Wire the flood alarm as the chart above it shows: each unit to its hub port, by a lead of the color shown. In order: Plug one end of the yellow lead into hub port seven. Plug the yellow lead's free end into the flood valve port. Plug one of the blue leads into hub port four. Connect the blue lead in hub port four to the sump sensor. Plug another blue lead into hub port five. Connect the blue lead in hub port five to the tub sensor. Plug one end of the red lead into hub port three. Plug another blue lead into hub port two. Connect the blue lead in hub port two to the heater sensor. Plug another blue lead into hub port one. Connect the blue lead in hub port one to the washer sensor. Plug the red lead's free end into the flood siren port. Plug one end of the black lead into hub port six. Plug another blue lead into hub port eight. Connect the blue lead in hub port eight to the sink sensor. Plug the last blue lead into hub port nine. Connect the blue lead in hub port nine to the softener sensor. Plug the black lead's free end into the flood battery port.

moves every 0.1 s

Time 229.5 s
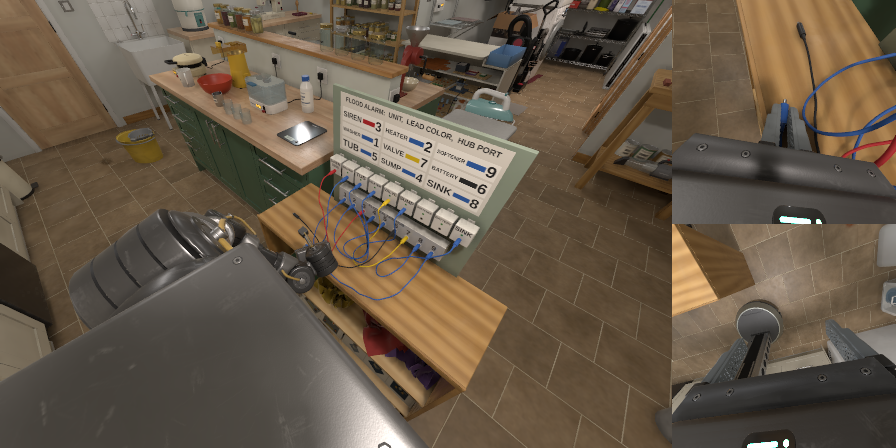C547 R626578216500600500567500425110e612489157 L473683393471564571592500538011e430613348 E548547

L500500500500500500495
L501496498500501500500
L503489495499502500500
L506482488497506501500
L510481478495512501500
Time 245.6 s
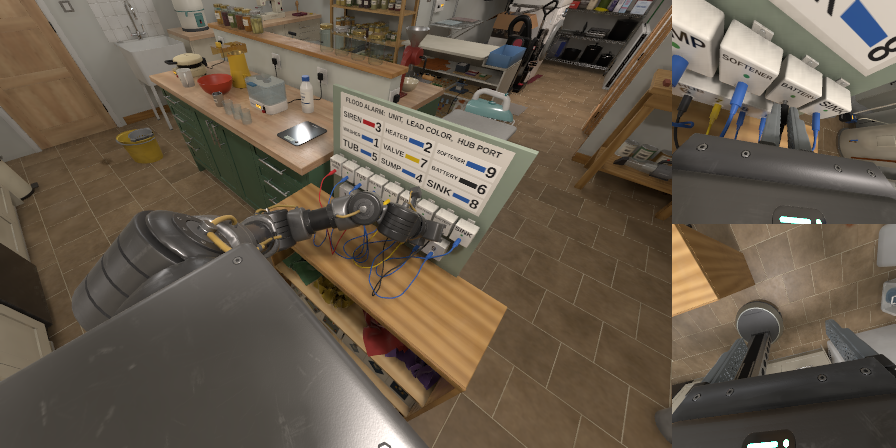C547 R627578216500600500567500425110e612489158 L572636371569560540568466435011e461615353 E548547

L507500510
L508500510
L508500511
hold
L505499508
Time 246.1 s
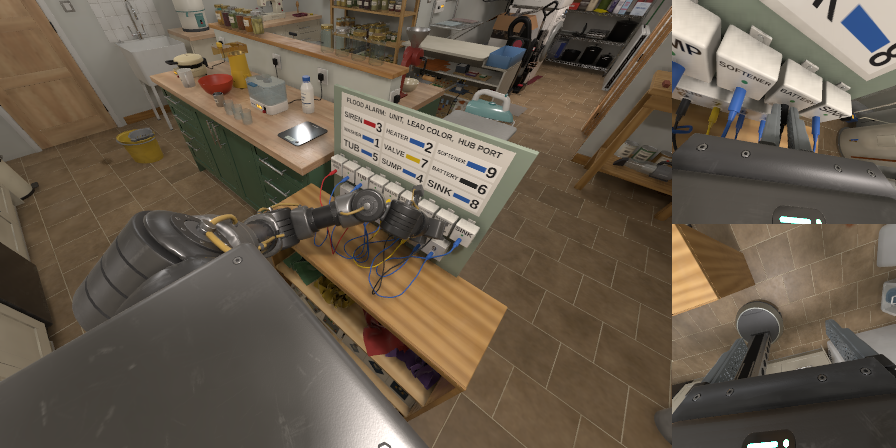C547 R627577216500600500567500425110e613489158 L574636373569561539568466435011e464615354 E548547

L503499506
L500499503
L499500501
L498500499
L498500499
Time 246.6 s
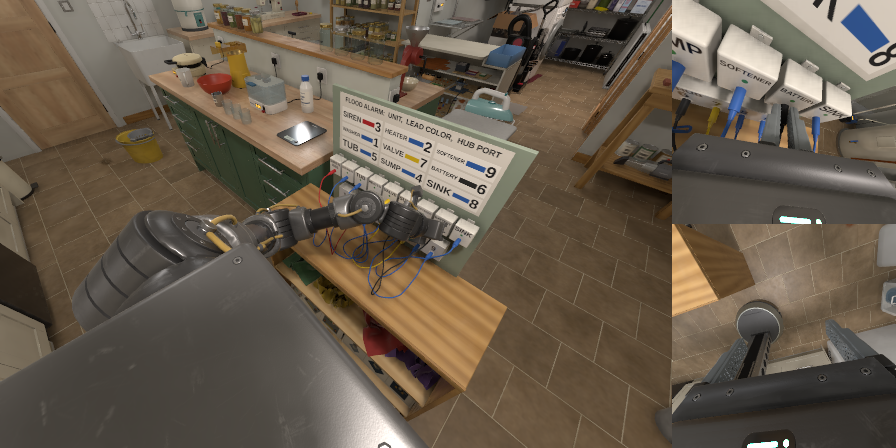C547 R627578216500600500567500425110e612489157 L573636371569560540568466435011e462615352 E548547

R499500500 L497500500
hold
hold
hold
L497500500500500501510
R499499500 L497500500500500501508
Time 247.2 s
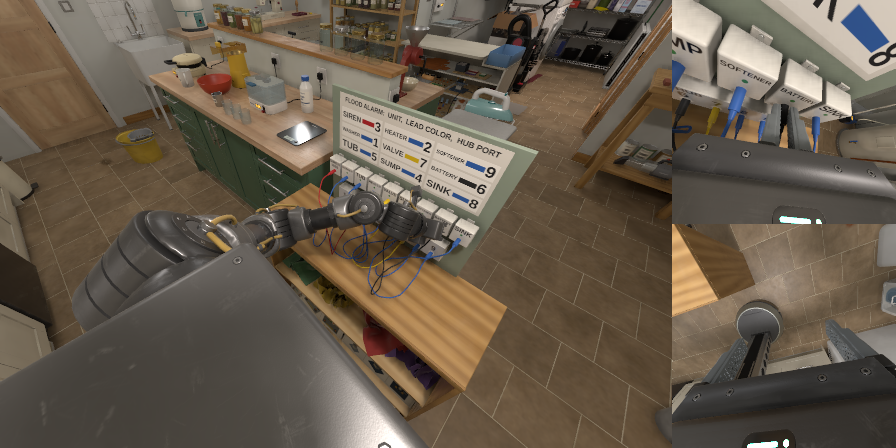C547 R626578216500600500567500425110e612489157 L573636372569560540568465435011e461615353 E548547

hold
hold
L497497498
R501500499 L493493494
L485486490502499500500
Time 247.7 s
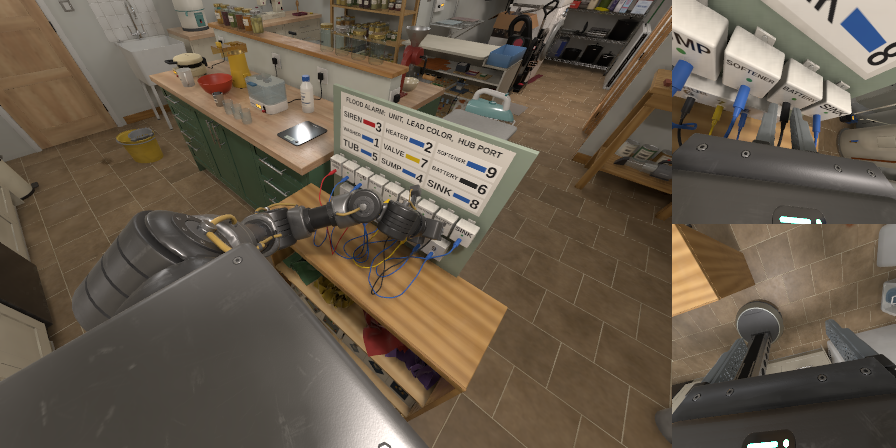C547 R627578216500600500567500425110e612489157 L571635371569561540568466435019e461615353 E548547

L476478485505499499500
L468472483507498499500
L462468483509498499500
R499500500 L459467489511497498540
L457468499512497498540e482464525
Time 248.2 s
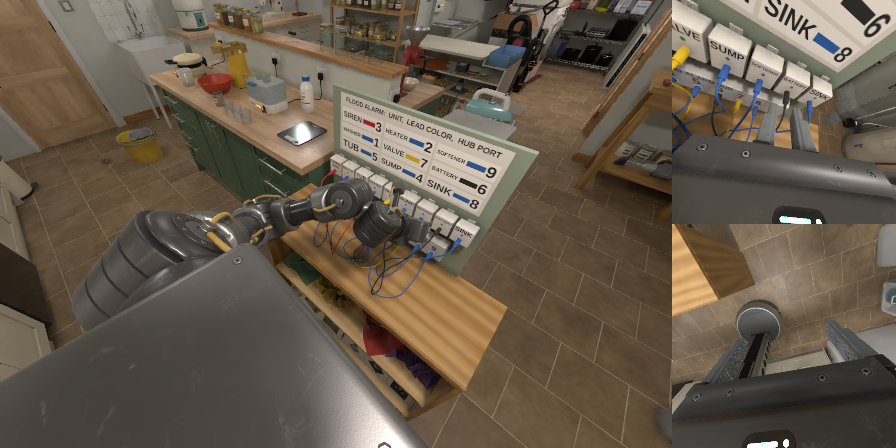C547 R627578216500600500567500425110e612489157 L556621363569553550569473433020e453610357 E548547

L457471507511497499540e474449532
L457473513510498499500e463456521
L461478514508498499500e460482503
L470485510506499499500e467505491
L482489507504499500500e479510490
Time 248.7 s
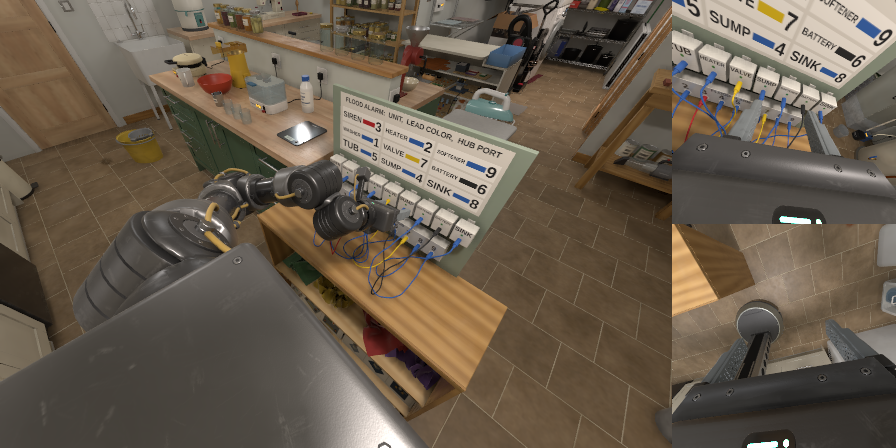C547 R627578216500600500567500425110e612489157 L537609368568543559571481432060e438597363 E548547

Le490507493
L499498501501500500500e497503498
Le500502500
hold
hold
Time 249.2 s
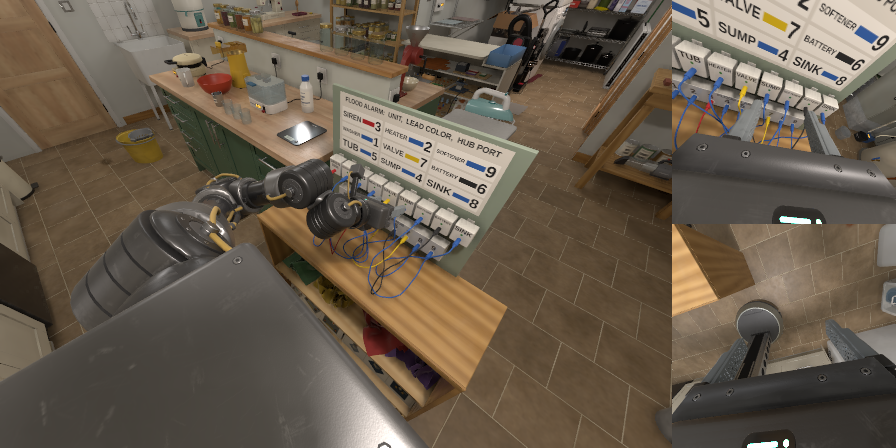C547 R626578216500600500567500425110e612489157 L534608369568542560571483432060e435598361 E548547

hold
hold
hold
hold
hold
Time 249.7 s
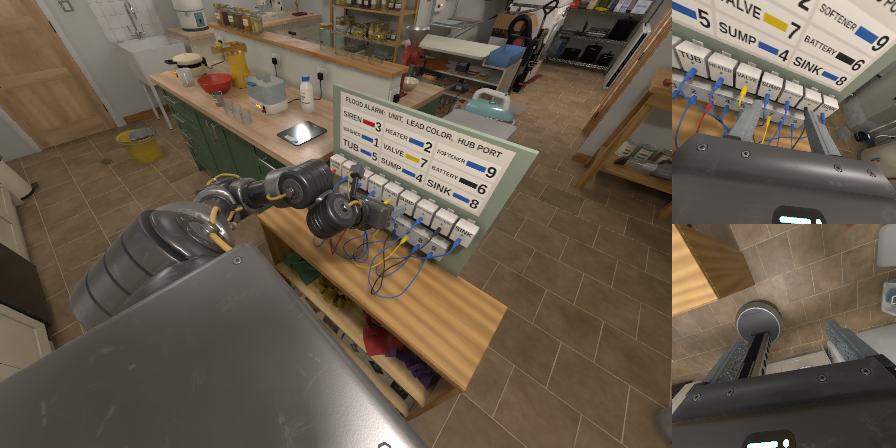C547 R626578216500600500567500425110e612489157 L534608369568542560571483432060e435598361 E548547

hold
hold
hold
hold
hold
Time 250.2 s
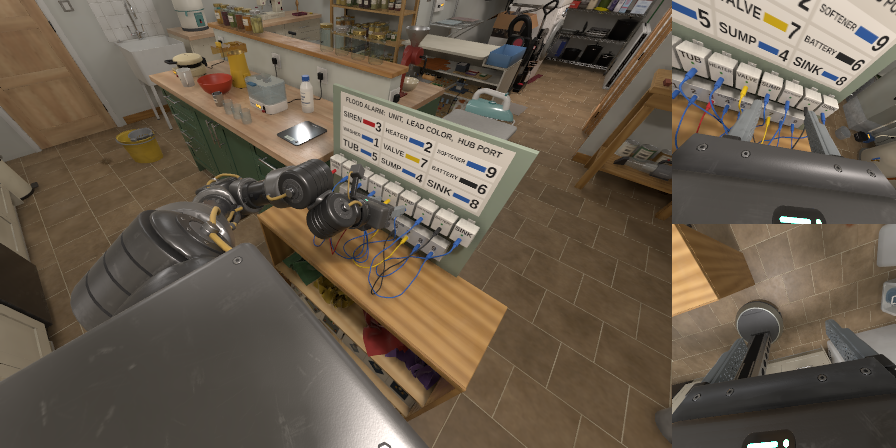C547 R626578216500600500567500425110e612489157 L535608369568542560571483432060e435598361 E548547

hold
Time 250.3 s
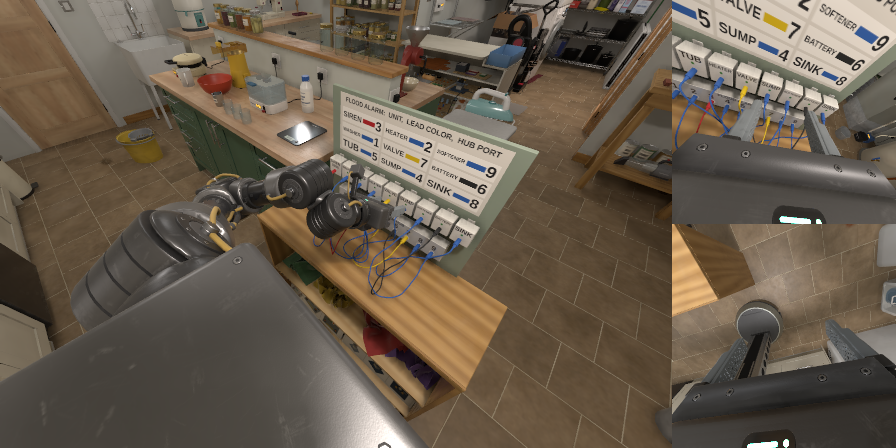C547 R626578216500600500567500425110e612489157 L534608369568542560571483432060e435598361 E548547

L500500500
done
